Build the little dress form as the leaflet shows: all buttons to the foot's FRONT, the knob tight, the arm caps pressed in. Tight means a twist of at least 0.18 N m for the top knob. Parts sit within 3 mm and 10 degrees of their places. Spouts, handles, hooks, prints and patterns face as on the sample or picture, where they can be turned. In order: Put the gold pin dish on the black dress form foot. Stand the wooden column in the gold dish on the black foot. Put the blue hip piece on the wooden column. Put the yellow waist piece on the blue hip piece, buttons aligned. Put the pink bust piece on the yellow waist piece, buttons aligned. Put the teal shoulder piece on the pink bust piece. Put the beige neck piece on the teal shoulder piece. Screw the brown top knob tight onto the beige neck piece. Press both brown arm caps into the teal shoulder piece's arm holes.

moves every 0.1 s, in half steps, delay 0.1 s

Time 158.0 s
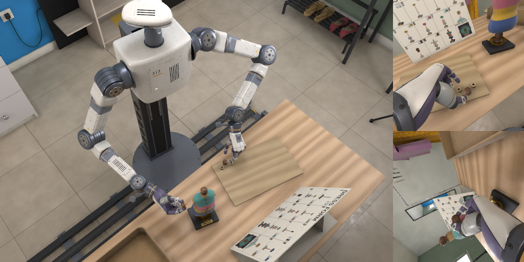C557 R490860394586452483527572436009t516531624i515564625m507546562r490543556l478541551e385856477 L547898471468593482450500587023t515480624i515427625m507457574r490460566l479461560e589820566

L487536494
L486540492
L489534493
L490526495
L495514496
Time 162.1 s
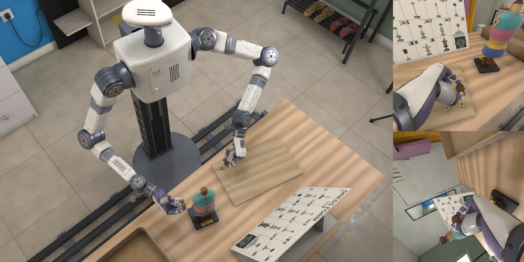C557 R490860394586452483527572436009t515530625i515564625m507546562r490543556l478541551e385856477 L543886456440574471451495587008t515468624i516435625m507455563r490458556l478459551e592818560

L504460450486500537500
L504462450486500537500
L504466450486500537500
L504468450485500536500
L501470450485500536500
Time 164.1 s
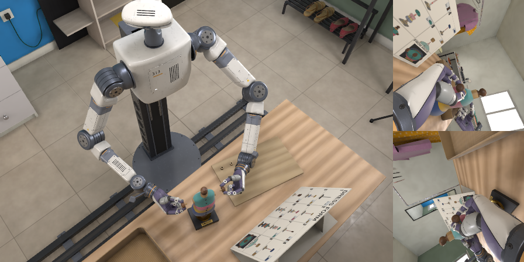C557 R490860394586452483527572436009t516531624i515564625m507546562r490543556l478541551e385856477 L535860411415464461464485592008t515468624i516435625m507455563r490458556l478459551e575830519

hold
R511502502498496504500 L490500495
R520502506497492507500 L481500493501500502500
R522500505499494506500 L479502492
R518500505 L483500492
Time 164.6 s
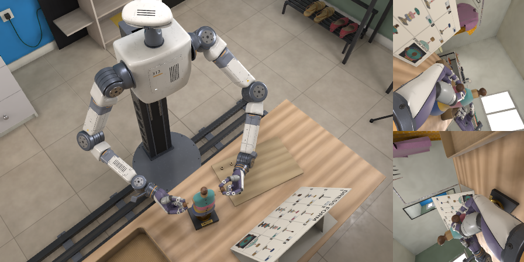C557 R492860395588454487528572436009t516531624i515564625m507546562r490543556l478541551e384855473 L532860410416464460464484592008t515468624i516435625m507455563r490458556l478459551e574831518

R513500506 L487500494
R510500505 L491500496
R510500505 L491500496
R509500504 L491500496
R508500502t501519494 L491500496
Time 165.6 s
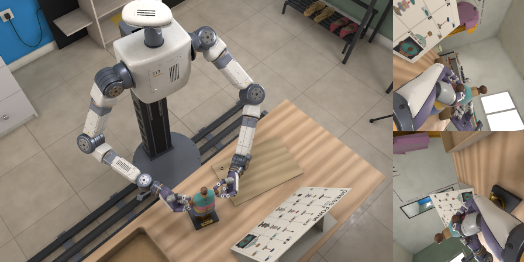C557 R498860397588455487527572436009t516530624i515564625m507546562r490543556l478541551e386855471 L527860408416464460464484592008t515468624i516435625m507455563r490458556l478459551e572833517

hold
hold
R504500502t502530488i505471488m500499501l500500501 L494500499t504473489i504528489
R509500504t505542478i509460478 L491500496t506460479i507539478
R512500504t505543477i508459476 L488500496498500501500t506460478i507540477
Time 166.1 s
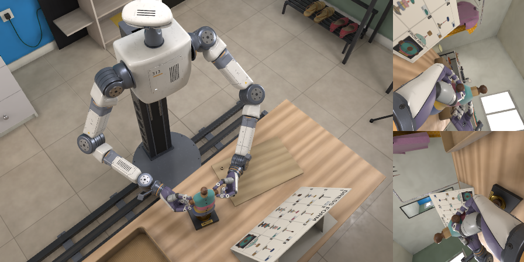C557 R498861398588455486527572436008t516531624i516563625m507545563r490543556l478541551e386855471 L527860408416464460463484592007t516468624i517436625m507455563r490458556l478459551e572833517

R515500505t505544476 L484500494t506459478r500499500
R517500508t505543477l501500499 L481500493
R520500509m500501499 L479500492t505460479
hold
R518500510500496500500 L478498495t504460478i508540479
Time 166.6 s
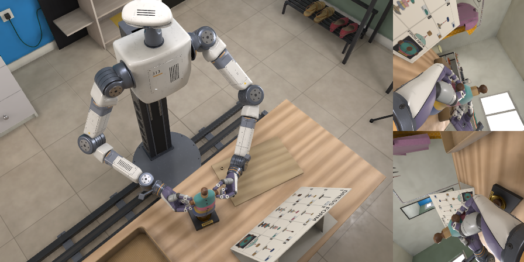C557 R499861397588455485526572435008t517532624i516564625m507545563r490543556l478541551e387855471 L527860407416463460463485592007t517467624i516435624m507455563r490457556l478459551e571833516

R516500511
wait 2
R519500512 L475498494
R522500512 L472498494
R525500513 L471498492
R526500514 L469498492
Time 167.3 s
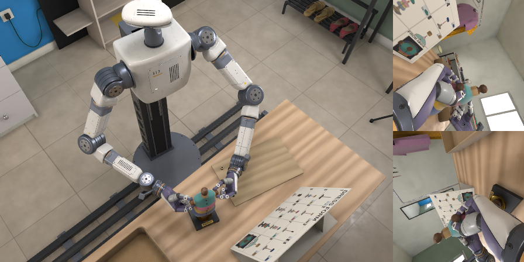C557 R499861397588455485526572435008t518531624i517563625m507545562r490543556l478541551e387855471 L526860407416463459462485591006t517466623i515435624m507455563r490457556l478459551e571834516

hold
hold
R527500516 L464498492
R531500518 L463498490
R533498519 L460498490
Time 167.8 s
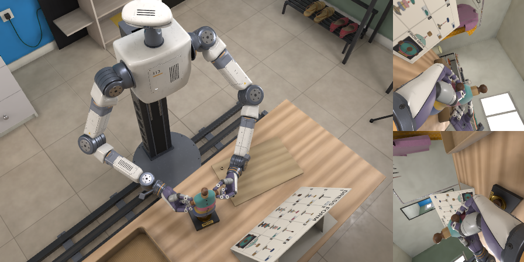C557 R499861397588455484525572435008t519531624i517563625m507545562r490543556l478541551e387855471 L526860407417463459462485591006t518466623i516435624m507455563r490457556l478459551e571834516

R534498521 L458498489
hold
L456498490
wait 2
R517498515 L472498497
R504498510 L487498501
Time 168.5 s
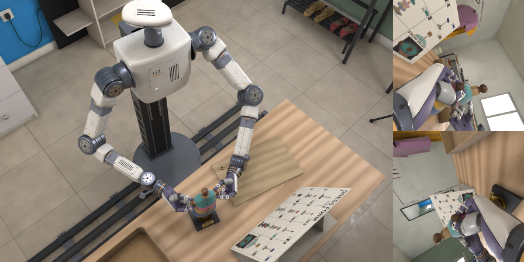C557 R500861397588455485525572435008t519532624i517563625m507545562r490543556l478541551e387855470 L526860407417463459462485591006t518466623i516434624m507455563r490457556l478459551e571834516

R495500503 L497498502
R490500499 L503498505
R492500498 L505500504
hold
hold
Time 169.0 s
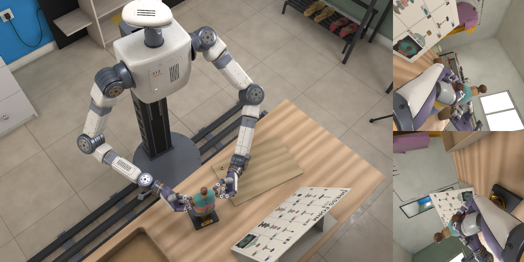C557 R498860398588455487527572436008t516532624i515564624m507545562r490543556l478541551e386855471 L526860408416463461464485592006t516466623i515434625m507455563r490457556l478459551e571833517

hold
Rt503528489i505473489 Lt503475489i505527490
R496502498t501505499i501495499 L504500500t501495499i501505499
R497502499t500498500i500502500 Lt500502500i499498500
R496500498t500497499i500504500 Lt498503500i497496500
R480498491t500491499i500508500m500500502r500499501l500499501 L520498506t499510500i498492500m500500502r500501501l500501501
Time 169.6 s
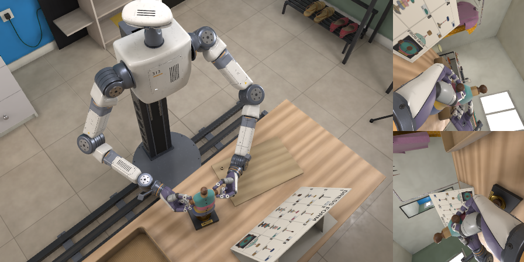C557 R498860398588455487527572436013t516528624i515566625m507545562r490543556l478541551e386855471 L527860408416463461464485592011t516469624i515431625m507455563r490457556l478459551e572833517

R462498484t499484499i500515500m500498506r500500503l501497503 L540498515t499517500i499487500m500501506r500500503l501502503
R444496479t499488500i500510500m500498507r500498506l500498505 L557496523t500513500i500493500m500502507r500502506l501502505e527478516
R435494475t499495500i500504500m500499507r500499503e470486512 L565496527m499501507r500501503e531474518
R440494476m500500506r500497504l500500502 L560496524t500501500m499500505r500503504
R456498483r500498504l500501503 L544498517i500501500r500502503l500500502
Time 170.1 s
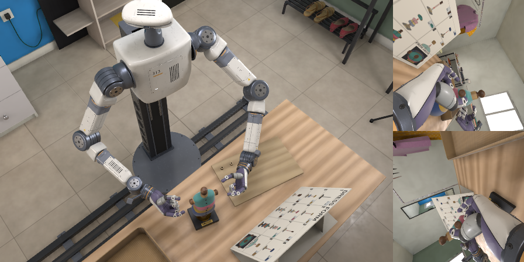C557 R484859392588455487527572436031t515515624i515578625m507543572r490541561l478539556e380852474 L540859414416463460464485592030t515484624i515422625m506457572r490459562l479461556e578829521

R476500492 L524498508r500501503
R491500496l501501503 Lm500500501r500500502l500500502
Rr500501501l501500501 Ll500500502
Rr500501501 Lr500499501
Rm500500501l500499501 Lr500499501
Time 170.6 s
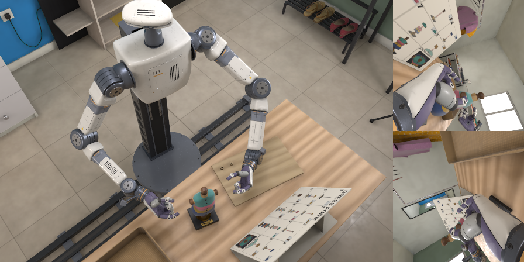C557 R481859391588455487527572436030t515515624i515578625m507544574r490540565l479540559e378852475 L543859415416463461464485592029t515484624i515422625m506457574r490460565l478461559e579828522

hold
hold
hold
hold
hold
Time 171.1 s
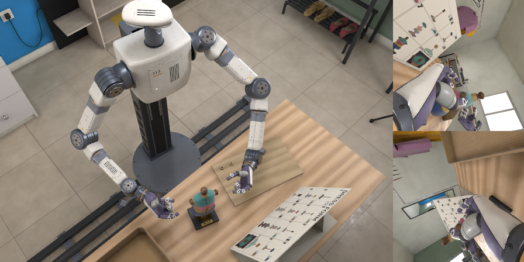C557 R481859391588455487527572436030t515515624i515578625m507544574r490540566l478539560e379852475 L543859415416463461464485592029t515484624i515422625m506457574r490460566l478461559e579828522

done
